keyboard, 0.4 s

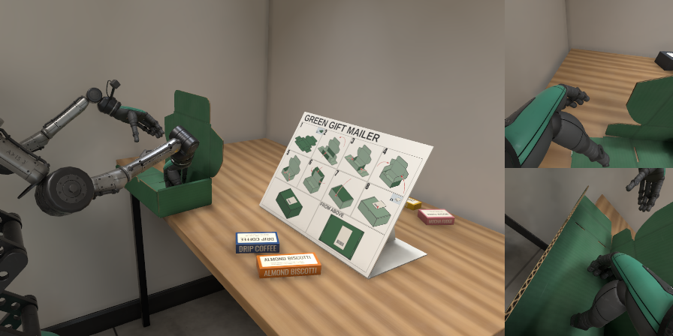R -222 469 1121, 8 99 6, -48 -1 88, 81, tips 15 -2 124, 21 94 125, 4 94 125, -13 95 121, -28 96 106. L -357 353 1376, 54 77 -35, -56 2 -83, 96, tips 15 10 124, 21 -101 125, 4 -103 126, -13 -104 122, -28 -103 103. Base. Camera 1265, 0 32 95, 100 -1 0

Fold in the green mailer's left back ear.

R> f2 k2 l1 x15 L> d21 f67 s13 i9 e16 j9 x13 thumb 0 -1 0 index 0 2 0 middle 0 4 0 ring 0 4 0 little 0 2 1
